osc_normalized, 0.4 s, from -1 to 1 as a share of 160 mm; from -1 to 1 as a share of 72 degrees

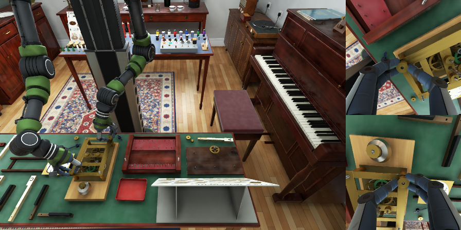R 581 -56 906, 1 -1 -100, 16 -99 1, 15, tips 0 -19 145, 12 13 147, -12 14 146. L 393 68 908, 0 0 -100, 83 -56 -1, 15, tips 0 16 144, 12 -16 146, -12 -16 146. Base. Camera 980 401 1655, -71 0 -71, 1 100 -1

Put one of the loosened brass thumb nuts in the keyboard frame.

[-0.006, -0.001, 0.001, -0.001, 0.003, 0.398, 1.00, 0.000, 0.000, 0.000, 0.000, -0.008, -0.006, 0.000, -0.009, -0.006, 0.000, -0.003, 0.016, 0.000, 0.003, 0.003, 0.99, 0.000, 0.025, 0.017, 0.000, -0.006, 0.004, 0.000, -0.016, 0.009, 0.000, 0.000, 0.000]
